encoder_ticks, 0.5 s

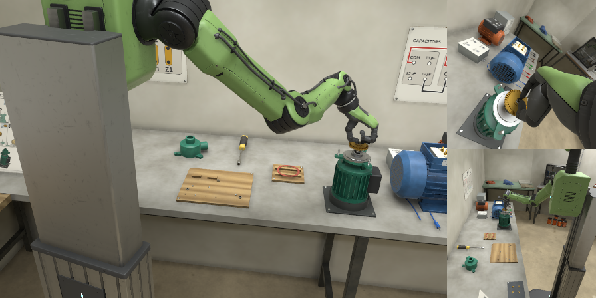R joints 26 37 65 -79 65, 518 -564 214, 0 0 -100, 20 -98 0, 1, tips 16 34 106, 19 55 108, 7 45 74, -10 41 66. Torso joints 923. Base. Camera -685 -543 767, 83 31 -46, 35 -94 2
2340,2474,2789,1147,2789,1,16,34,106,19,55,108,7,45,74,-10,41,66,923,0,0,2048

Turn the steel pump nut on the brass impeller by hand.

2340,2474,2789,1148,2789,1,8,34,106,28,56,109,7,45,74,-10,41,65,923,0,0,2049
